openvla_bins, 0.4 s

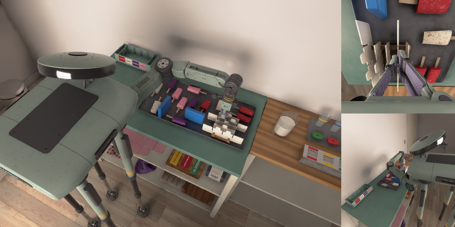R 290 9 1304, -1 61 79, 43 -71 55, 3. Base. Camera 1124, 2 -61 -79

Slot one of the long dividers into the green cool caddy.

128 122 120 128 128 128 0 128 128 128
